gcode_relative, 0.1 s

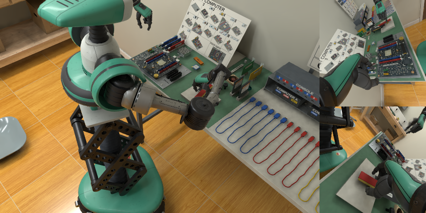R 469 -53 910, 10 1 -99, -41 91 -3, 30, tips 15 16 124, 15 78 125, 6 44 74, -10 40 66, -22 39 60. L 354 445 1026, -1 1 -100, -67 74 1, 18, tips 15 -24 125, 15 -72 126, 6 -43 74, -9 -40 66, -21 -40 59. Base. Camera -123 -951 1964, 25 62 -74, 92 -38 -1

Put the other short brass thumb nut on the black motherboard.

T1 G91 G1 X-0.4 Y1.0 Z-2.7 A0.0 B0.0 C0.0 S30.0
T2 G91 G1 X0.0 Y0.0 Z0.0 A0.0 B0.0 C0.0 S18.0
